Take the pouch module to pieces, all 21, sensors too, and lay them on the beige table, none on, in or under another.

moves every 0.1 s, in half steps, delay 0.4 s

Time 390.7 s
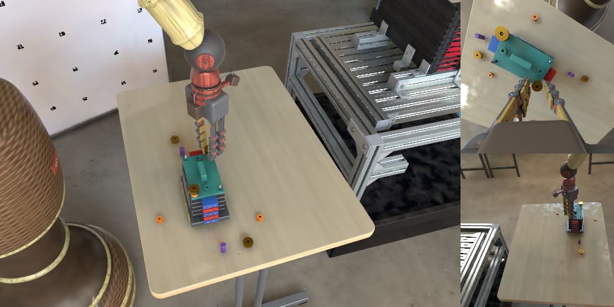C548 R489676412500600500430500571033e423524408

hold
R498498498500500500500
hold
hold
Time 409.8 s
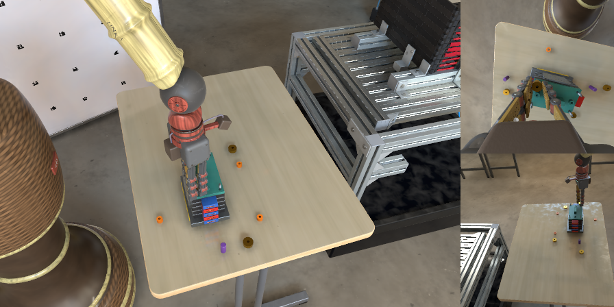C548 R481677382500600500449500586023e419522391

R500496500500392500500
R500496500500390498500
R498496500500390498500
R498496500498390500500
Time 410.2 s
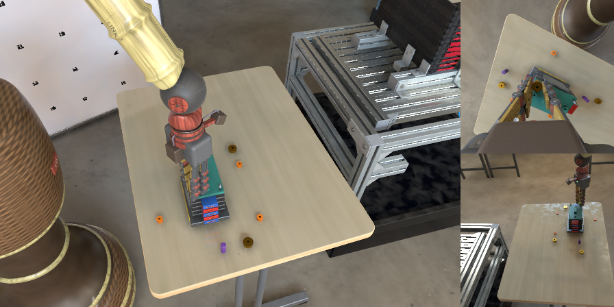C548 R481677381500600500418500557023e419522391

R498494502498390500500
R498494502500390500500
R498494502500390500500
R498494500500390500500
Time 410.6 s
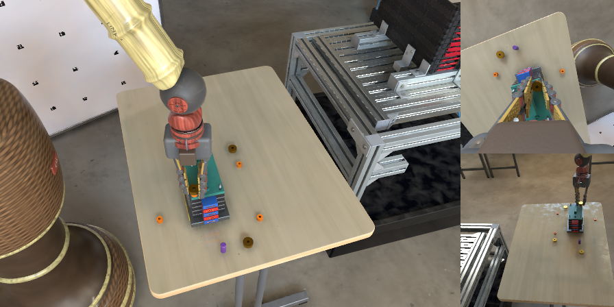C548 R481677381500600500402500479023e419522391

R498494500500392500500
R498494500500392500500
R496494500500390500500
R496494500500390500500
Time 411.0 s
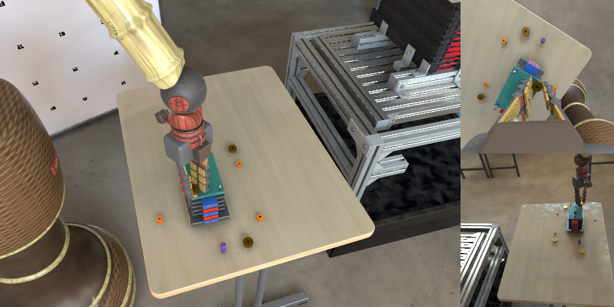C548 R481677381500600500450500414023e419522391

R496494500498392500500
R496494500498392500500
R496494500498390500500
R496494500500390500500
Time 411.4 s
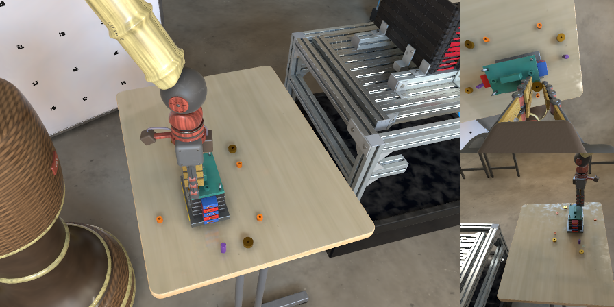C548 R481676382500600500529500404023e419522391

R496492498500390500500
R498492498498390500500
R498492498498392500500
R498492498498392498500
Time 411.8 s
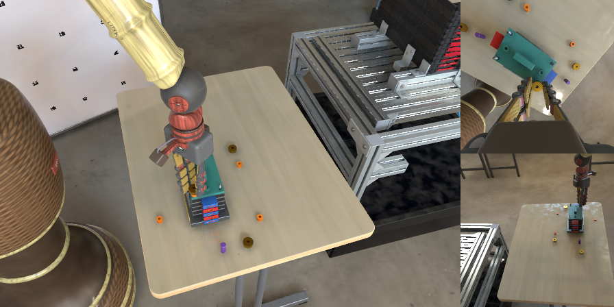C548 R481676382500600500589500455023e419522391

R498492498498390498500
R498492498498414500500
R498492498498458500500
hold
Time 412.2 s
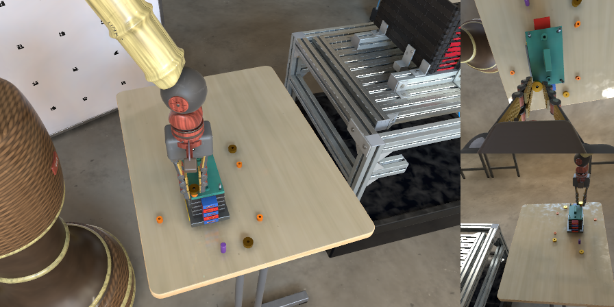C548 R481676382500600501594500535023e419522391

hold
R498496500500500500500
hold
hold
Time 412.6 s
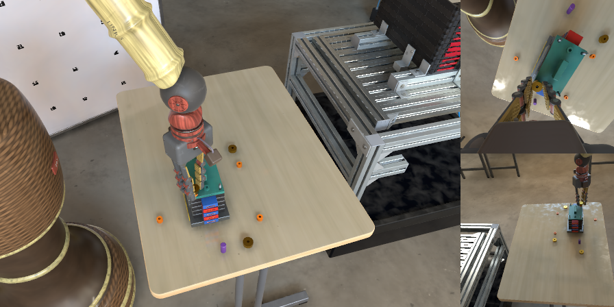C548 R481676382500600500573500568023e419522391

hold
R498496500500500500510
hold
hold
hold
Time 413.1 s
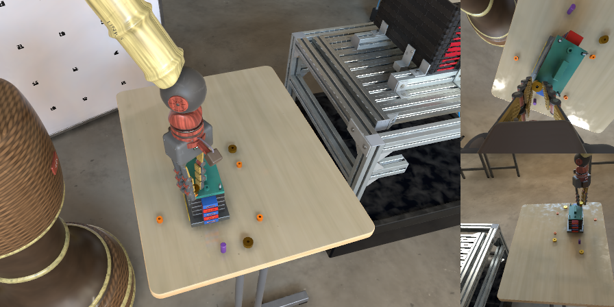C548 R481676382500600500573500568023e419522391

hold
hold
R498498500500504500500
R498496500500538500500
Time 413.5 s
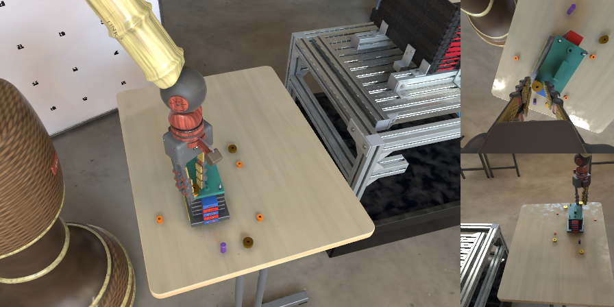C548 R481676382500600500573500568033e419522391

R498494498500582500500
R498494498500604500500
R498496500500608500500
R498496502500608500500
R498496500500608500500
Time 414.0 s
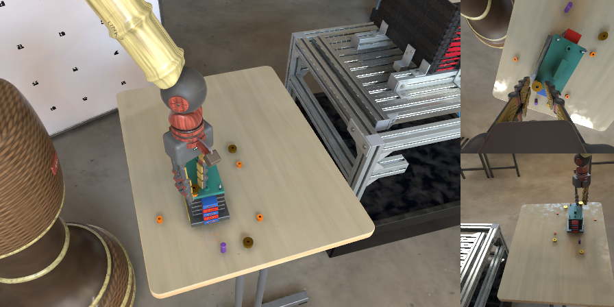C548 R481676382500600500585500552033e419522391

R498496500500610500500
R498498500500610500500
R498498500500608500500
R498498500500608500500
